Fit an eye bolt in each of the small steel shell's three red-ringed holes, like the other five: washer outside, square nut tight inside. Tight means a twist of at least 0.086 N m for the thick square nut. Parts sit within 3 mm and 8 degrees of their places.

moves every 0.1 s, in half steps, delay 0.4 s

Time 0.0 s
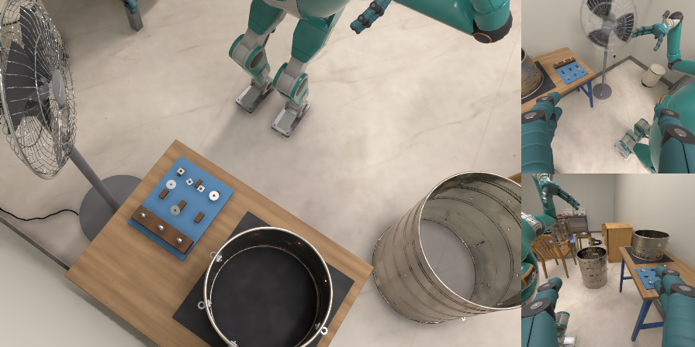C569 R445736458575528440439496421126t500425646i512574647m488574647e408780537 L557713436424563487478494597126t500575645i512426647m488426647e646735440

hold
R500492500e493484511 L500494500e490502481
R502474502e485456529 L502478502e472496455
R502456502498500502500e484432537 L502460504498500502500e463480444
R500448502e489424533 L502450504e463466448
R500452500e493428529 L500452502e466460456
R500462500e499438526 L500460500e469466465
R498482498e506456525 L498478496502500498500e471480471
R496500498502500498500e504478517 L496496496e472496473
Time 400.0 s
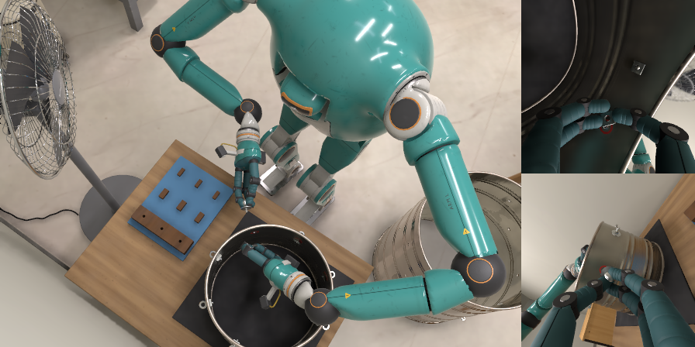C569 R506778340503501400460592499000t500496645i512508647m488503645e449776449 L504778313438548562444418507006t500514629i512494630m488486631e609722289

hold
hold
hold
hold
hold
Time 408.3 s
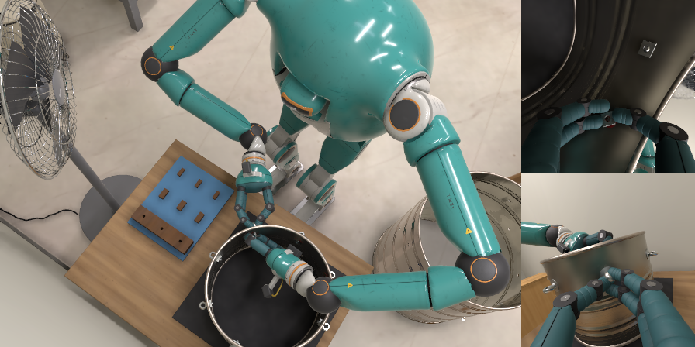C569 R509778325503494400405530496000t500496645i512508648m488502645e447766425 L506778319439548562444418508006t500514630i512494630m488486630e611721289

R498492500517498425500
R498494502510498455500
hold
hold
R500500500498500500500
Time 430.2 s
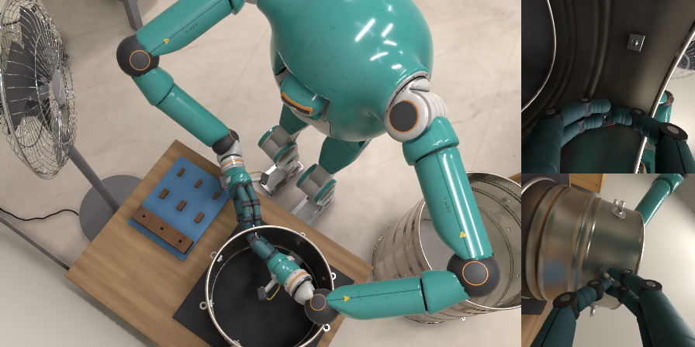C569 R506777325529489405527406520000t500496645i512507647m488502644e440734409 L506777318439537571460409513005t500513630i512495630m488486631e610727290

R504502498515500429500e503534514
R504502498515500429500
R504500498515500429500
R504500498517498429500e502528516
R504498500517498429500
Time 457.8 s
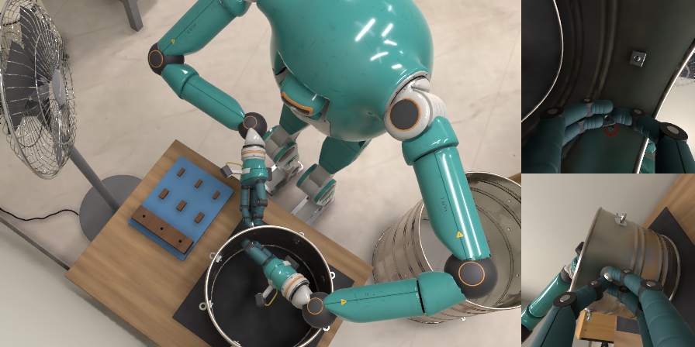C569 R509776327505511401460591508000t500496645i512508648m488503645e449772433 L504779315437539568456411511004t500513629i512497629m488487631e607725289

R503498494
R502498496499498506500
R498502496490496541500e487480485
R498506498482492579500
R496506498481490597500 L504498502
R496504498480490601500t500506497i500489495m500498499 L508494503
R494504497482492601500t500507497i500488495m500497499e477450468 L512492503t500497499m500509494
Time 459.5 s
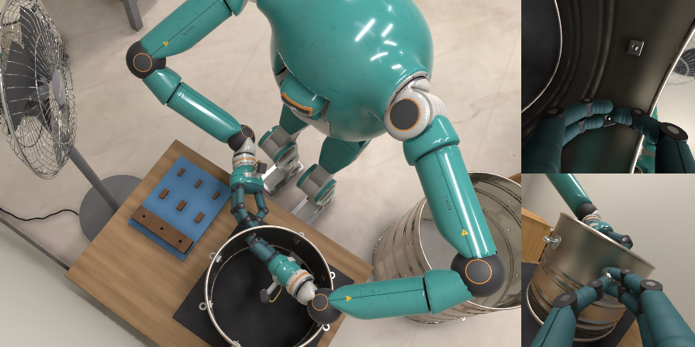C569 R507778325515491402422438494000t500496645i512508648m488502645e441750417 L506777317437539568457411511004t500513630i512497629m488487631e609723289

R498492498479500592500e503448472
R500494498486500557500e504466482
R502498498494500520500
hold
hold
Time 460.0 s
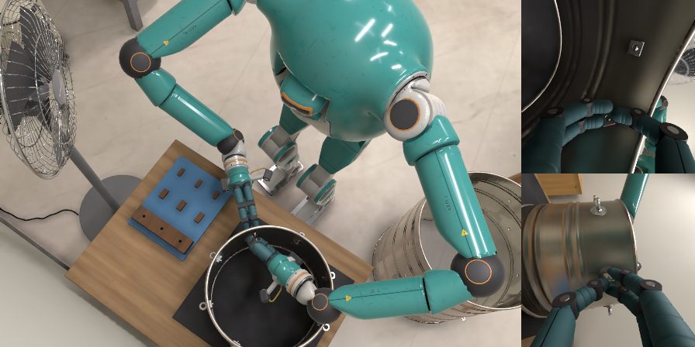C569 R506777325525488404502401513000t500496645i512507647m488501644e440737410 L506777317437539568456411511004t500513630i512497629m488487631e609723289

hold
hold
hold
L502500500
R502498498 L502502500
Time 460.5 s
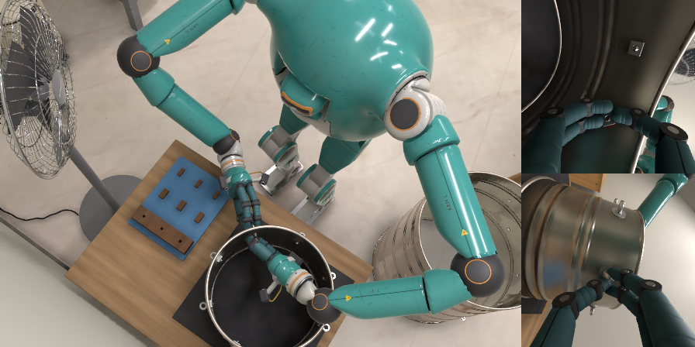C569 R506777324528489405527406519000t500495645i512506647m488501644e441733407 L506777317437539568456411511004t500513630i512497629m488487631e609723289

L502502502
R502498498500500500500
L500500502
hold
hold
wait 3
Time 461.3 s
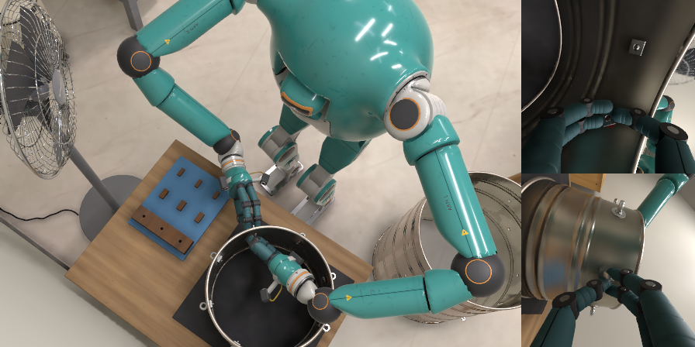C569 R506777324528489405527406519000t500495645i512506647m488501644e441733407 L506777317437539568456411511004t500513630i512497629m488487631e610723289

hold
L502500502
hold
hold
L500500502
R500500500
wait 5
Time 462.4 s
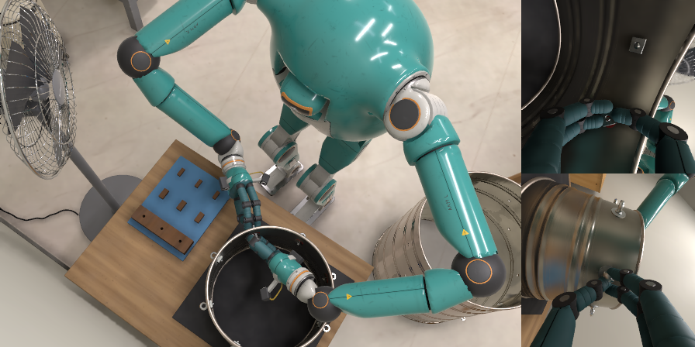C569 R506777324528489405527406519000t500495645i512506647m488501644e441733407 L506777318437539568456411511004t500513630i512497629m488487631e610723289

hold
L500500502
hold
L500500502
L500500502
hold
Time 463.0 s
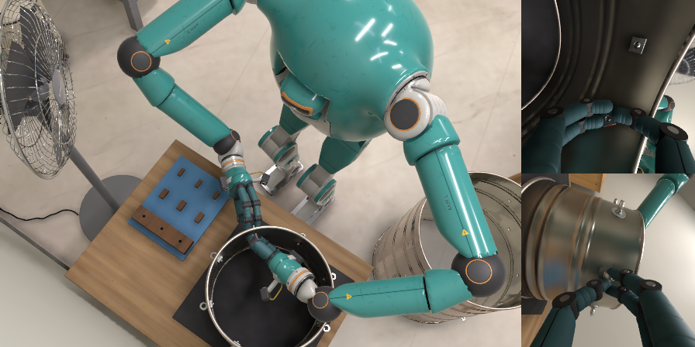C569 R506777324528489405527406519000t500495645i512506647m488501644e441733407 L506777318437539568456411511004t500513630i512497629m488487631e610723289

L500500502
hold
hold
hold
Lm500508496
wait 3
R500500500504500478500 L500498504
R502502500510500459500
R502502500513500451500t500510495i500488494m500497498
R502502500513500449500t500506498i500491496m500499500e499524510
R502500500511500449500t500505498i500492496m500501500
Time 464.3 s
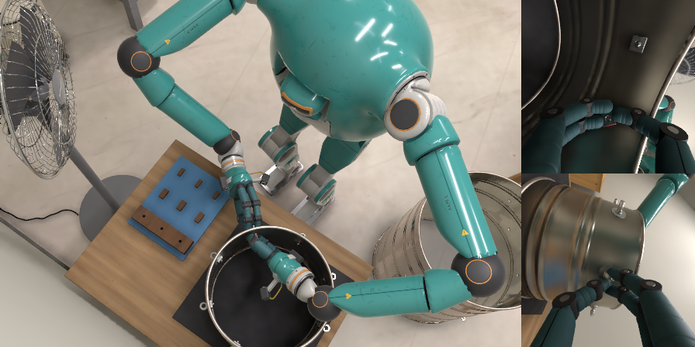C569 R506777324528489405527406519000t500495645i512506647m488501644e441733407 L506777318438539568456411511004t500514630i512497629m488487631e610723289

R504500500511500449500
R502500500511500449500t500507497i500491496m500499499e503522512
R502500500511498449500t500508496i500489495m500497499
R504500500511498449500t500509496m500496499
R504500500511500449500t500510495i500487494m500496498 Lt500495497m500508497
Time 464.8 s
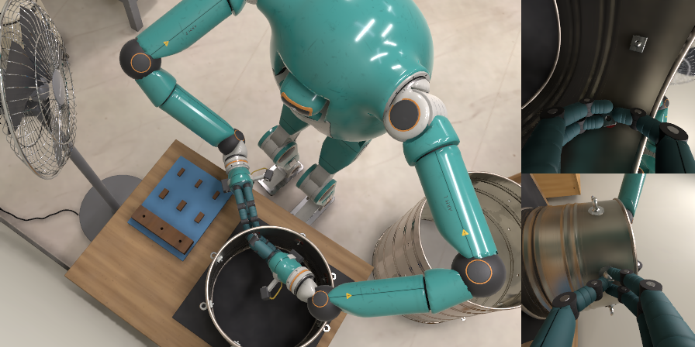C569 R506777324523488403485402509000t500495645i512507647m488502645e440740411 L506777318438539568456411511004t500514630i512497629m488487630e610723289

R504498500511500449500t500511495m500495498e501522510
R504498500511500449500t500512494i500486493m500495497
R504498500511500449500
R502498500511500451500
R502496500511498451500e503514512
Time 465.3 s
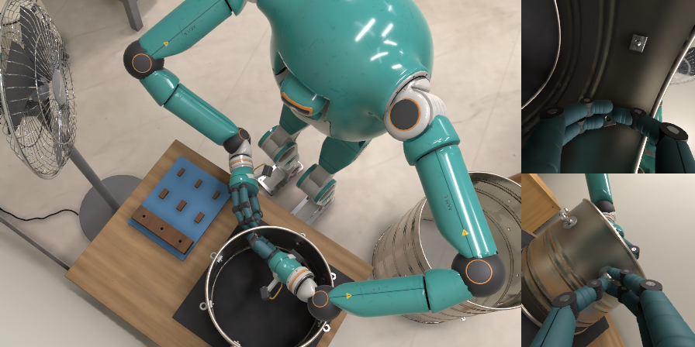C569 R507778324517489402441420498000t500495645i512507647m488502645e441747415 L506777318438539568456411511004t500514630i512497629m488487630e610723289

R504496500511498453500
R502496500505500470500
R502498500501500488500
hold
hold
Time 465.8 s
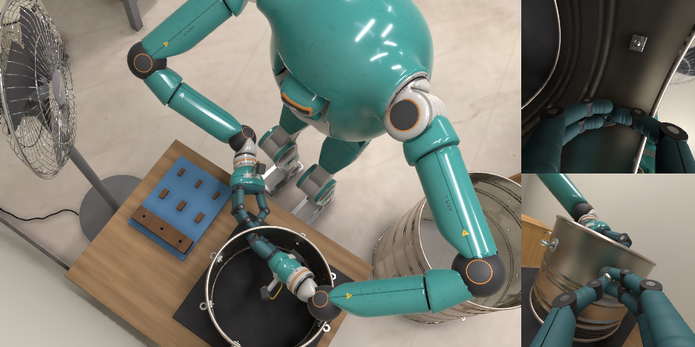C569 R508778324513494401409460490000t500496645i512507647m488501644e441753419 L506777318438539568456411511004t500513630i512497629m488487631e610722289

hold
R502496500504500476500
R504496500511500451500e503516512
R504496500512500441500
R502496500512500441500
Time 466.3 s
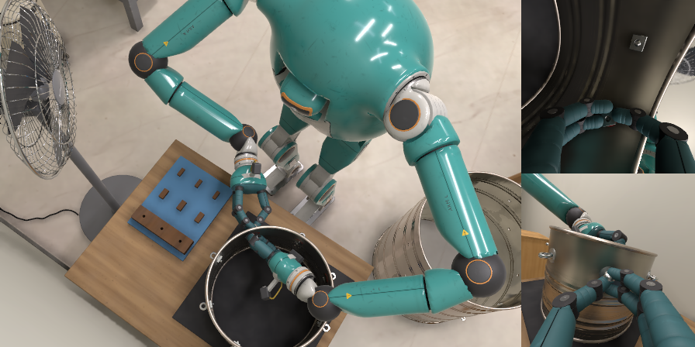C569 R508778325513495401405469490000t500496645i512507647m488501644e441754420 L506777318438539568456411511004t500513630i512497629m488487631e610723289

R502496502512502441500e504520517
R502494500512502439500
R504494500512500441500
R502494500512500441500
R502494500512502441500
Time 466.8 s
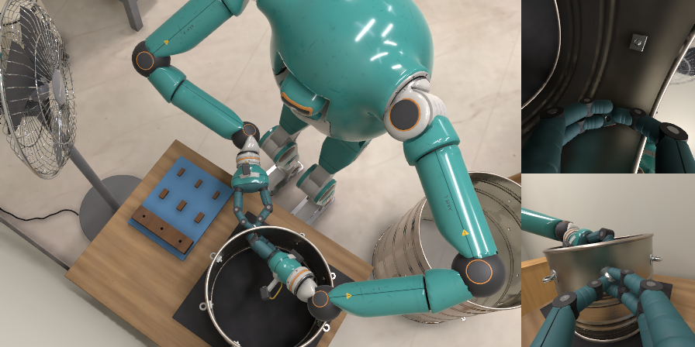C569 R508778325511499401402515489000t500496644i512507647m488502644e442758423 L506777318438539568456411511004t500513630i512497629m488487631e610723289

R502494500512502441500e506518517
R502494500514500441500
R500494500514500441500
R500496500514502441500
R500496500511502445500
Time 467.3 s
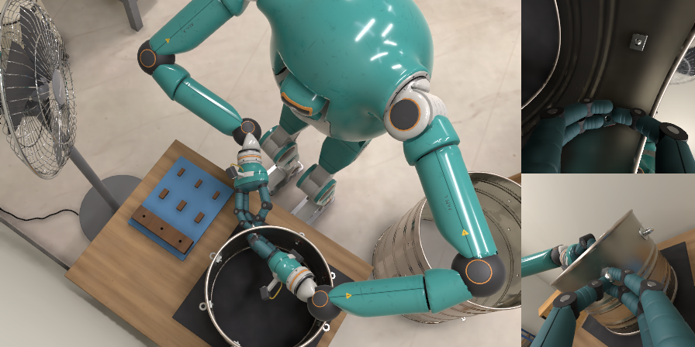C569 R509777325511506401429570497000t500497644i512508648m488502644e444765429 L506777318438539568456411511004t500513630i512497629m488487631e610723289

R500498500507500465500
hold
hold
hold
hold
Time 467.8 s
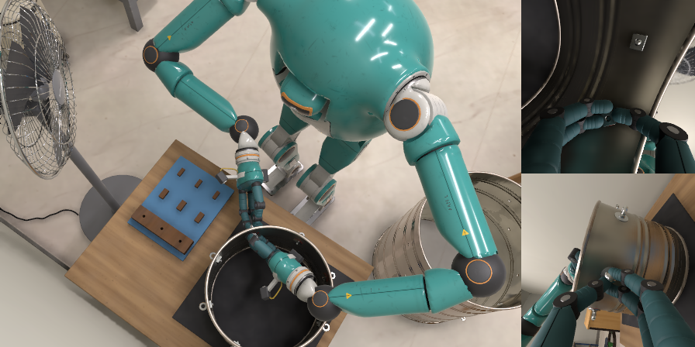C569 R509776325514511402468595506000t500497644i512508648m488502644e446769433 L506777318438539568456411511004t500513630i512497629m488487631e610723289

R500500502
R500500504
R499500506 L500500502
L500500500
R499498506
R499500506 Li500499500m500506497
hold
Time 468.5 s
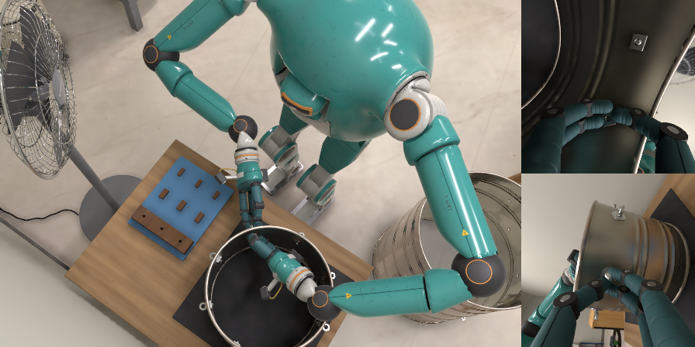C569 R509776325515512402470595507000t500497644i512508648m488502644e446769434 L506777318438539568456411511004t500513630i512497629m488487631e610723289

hold
hold
hold
hold
hold
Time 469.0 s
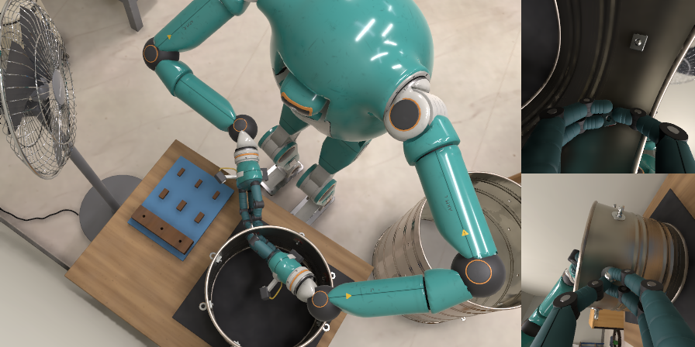C569 R509776325515511402470595507000t500497644i512508648m488502644e446769434 L506777318438539568456411511005t500514630i512497629m488487631e610723289

hold
Rt500518490i500478489m500489495 Lt500497498m500503499
Rt500523485i500473485m500484491 Lt500499500m500501500
L500498498t500501500i500499500m500499500
Lt500503500i500497500m500497500
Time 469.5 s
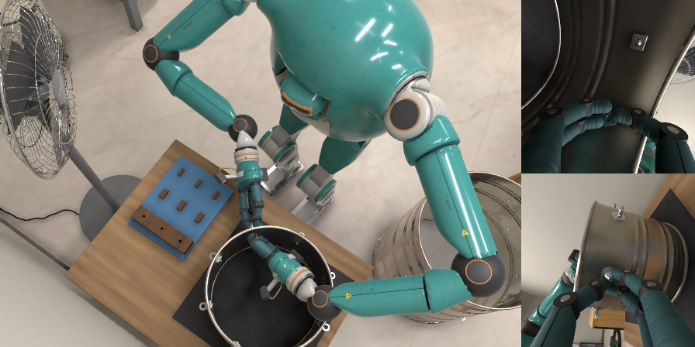C569 R509776325515511402470595507000t500497644i512508648m488502644e446769435 L506777318438539568456411511005t500514630i512496629m488487631e610723289

Rm500486492 L500500500t500504499i500495500m500496499
Rt500520487i500475487m500488494 Lt500505499i500489501m500494500
Ri500476487 Lt500503499i500489501m500497500
Rt500515492i500480490m500493497 Li500492501m500499500
Rt500513493i500481491m500494497 Li500496501
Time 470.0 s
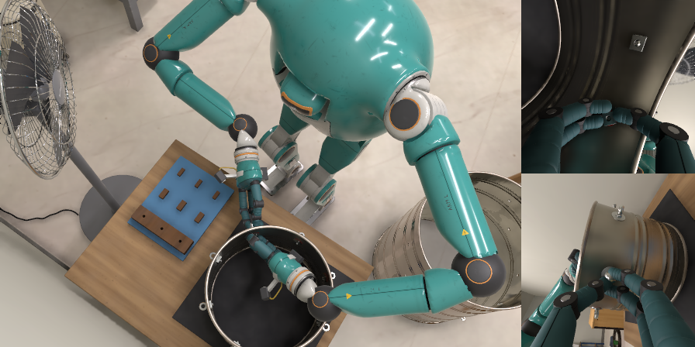C569 R509776326515511402470595507000t500498644i512508648m488500644e446769435 L506777318437539568456411511007t500515631i512495629m488486631e610723289

Rt500515492i500480490m500492496 Li500498501
Lt500499500
R502498502500502500500 L500500498
R502498502500504500500 L500500496502502496500
R502498504502506500500t500516490i500479489m500491495 L503500494509506487500
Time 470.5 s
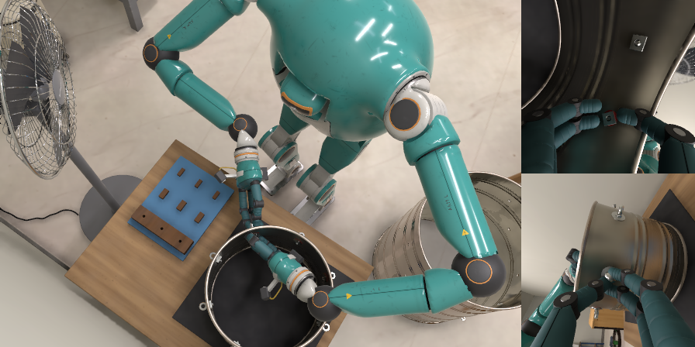C569 R509776326515511402470595507000t500497644i512508648m488501644e446769435 L506777318437539568456411511019t500519629i512484630m488482631e610723289

R502498504502506500500t500519489i500477488m500489494 L500500496514508479500
R502498504502506500500t500521487i500475487m500487493 L498500500516508477500
R502498504502506500500t500523485i500473485m500486492 L498500504514508483500
R502500504500506500500 L500500504507504491500
R501500506500504500500m500486492
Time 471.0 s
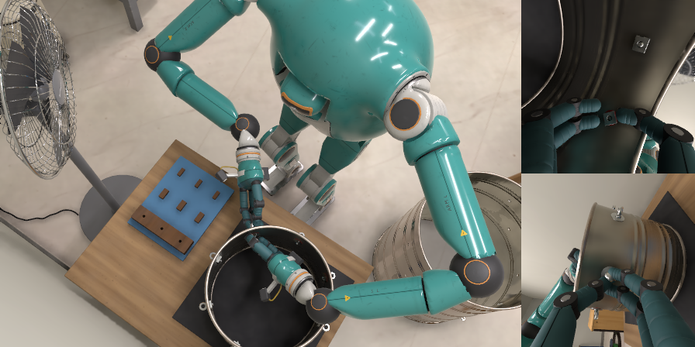C569 R509776326511512401470595509000t500497644i512508648m488501644e447770434 L507777317442540571451413509018t500518629i512483630m488482631e607723288

L500500502
hold
hold
hold
hold
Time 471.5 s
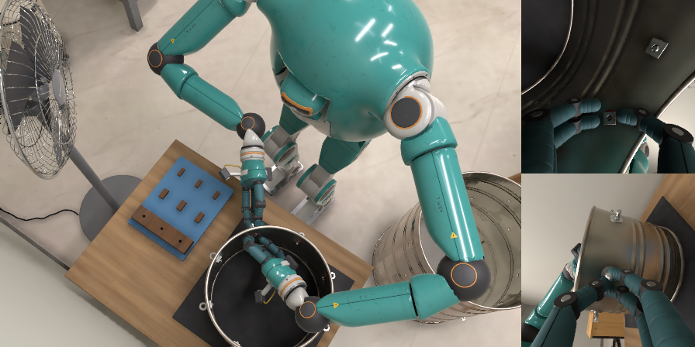C569 R509776326507513401471595510000t500498644i512508648m488500644e449772433 L507778318449540576442419504018t500518629i512483630m488482631e603724288

hold
hold
L500498502
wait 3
L500498504t500495500i500505500m500505500
L499498506
Li500505500m500505500
L500500502t500497500i500505500m500505500
Lt500502500i500505500m500505500
Li500505500m500500499
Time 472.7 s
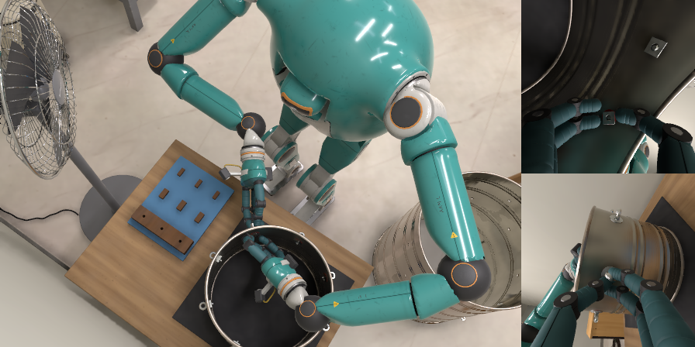C569 R509776326507513401471595510000t500498644i512508648m488500644e449772433 L506777318449540576442418504014t500516629i512485630m488484631e603724288

Li500505500m500499499
Lt500499500i500499500m500501500
Lt500495498i500501499m500504499
Lm500505499
Li500502499
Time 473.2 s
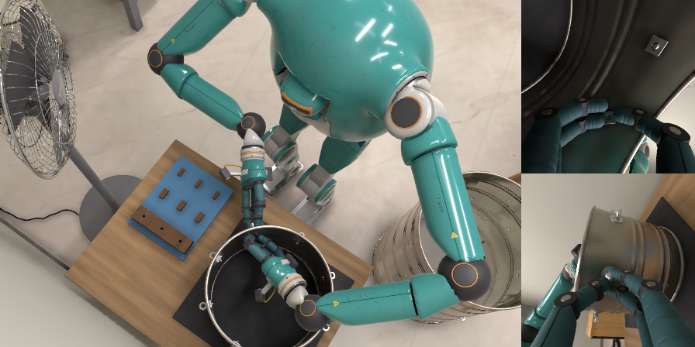C569 R509776326507513401471595510000t500498644i512508648m488500644e449772433 L507777318449540576442418504009t500516630i512492631m488488631e603724288

Lt500496498i500502499m500505498
Rt500518489i500479489m500490494 Lt500495498i500502499m500506498
Rt500506497i500493497m500496498 Lt500494497i500502499m500507497
Rt500499500i500501500m500501500 Li500502499
Rt500498500i500502500m500502500
Rt500497500i500503500m500503500 Lt500493496i500502499m500509496
Rt500496500i500504500m500504500
Rt500487500i500510498m500513501 Lt500491495i500502499m500510496
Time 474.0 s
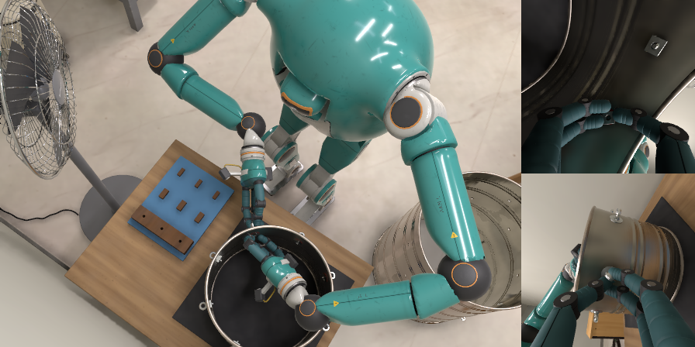C569 R509776326507513401471595511000t500497644i512509648m488501644e448772433 L506777319449540576442418504005t500514630i512495629m488487631e603724288

Rt500486501i500511497m500515502
R500500500t500489501i500508498m500513502 Lt500490494i500502499m500511495
Rt500494501i500502500
hold
Ri500498500
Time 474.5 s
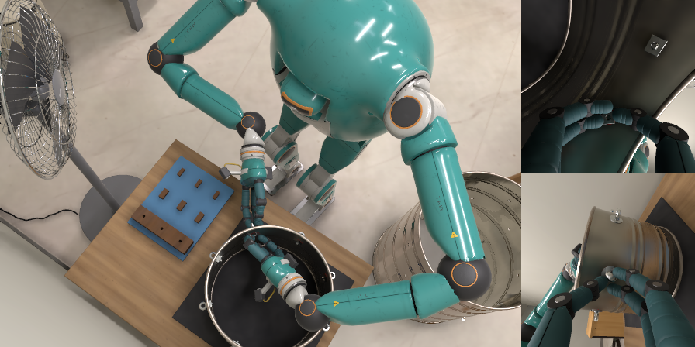C569 R509776327507513401471595511008t500488645i512517647m488509645e448772433 L506777318449540576442418504004t500514630i512497628m488487631e603724288

Ri500498500
Rm500501500
R500500502497500506500
R498504502488496543500e489486493
R496510502476490582500
R494510499472486600500
R494508501474486604500e472456483
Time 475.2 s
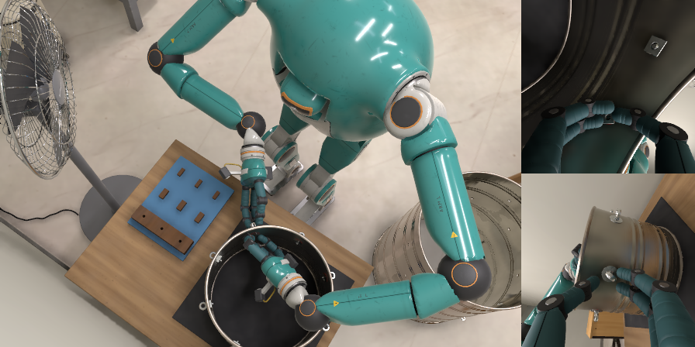C569 R509776326507513401471595511023t500480646i512520647m488519646e448772433 L506777318449540576442418504003t500513630i512499627m488487632e603724288

R492504501476486604500e468444477
R488504501478486604500e468436477
R490500501482488605500e470428473
R490498501484490605500e475424467
R494496501482494605500e483432464
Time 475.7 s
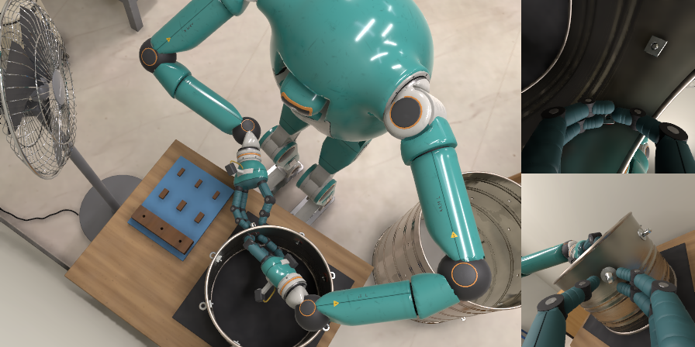C569 R508778327513499401411545488023t500480646i512519647m488519646e442762429 L506777318449540576442418504003t500513630i512499627m488487632e603724288

R494496499478498604500
R498496498476500602500e500448460
R498494500476502604500
R498494500476502604500 Li500501500m500513494
R500494500476500602500e510450457
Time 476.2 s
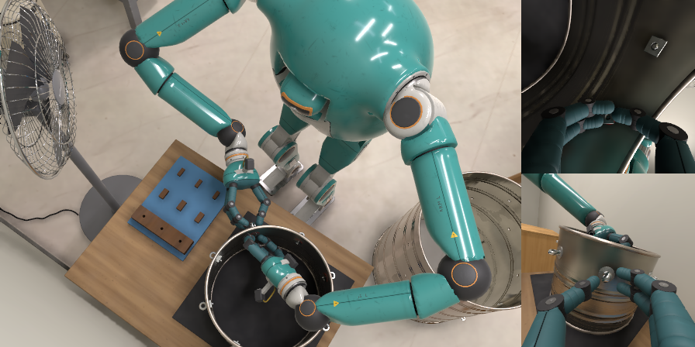C569 R506778327523499403412457479023t500480646i512519647m488519646e436746423 L506777318449540576442418504003t500513630i512499627m488487632e603724288

R502494500476500598500
R502496500479502590500
R500496500486502559500e515470473
R500498500493500527500
hold
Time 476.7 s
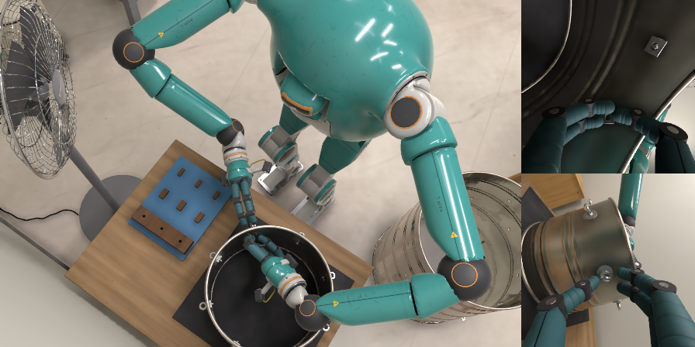C569 R505776327523499403486401497023t500480646i512519647m488519646e438733412 L506777318449540576442418504003t500513630i512499627m488487632e603724288

hold
hold
hold
hold
R500504500t500505500i500495500m500496500
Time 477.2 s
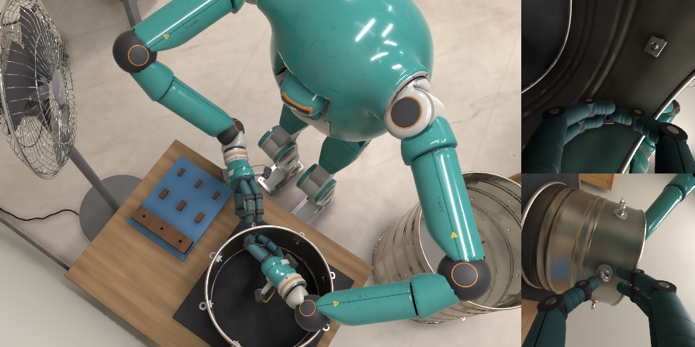C569 R506776327523499403532406508023t500480646i512519647m488519646e440726406 L506777318449540576442418504002t500513630i512500627m488487632e603724288

R498506500
Rt500505500i500495500m500496500
Rt500505500i500495500m500496500
Rt500505500i500495500m500496500
Rt500505500i500495500m500496500
Rt500505500i500495500m500495500
R500500500503500494500t500503500i500495500m500496500
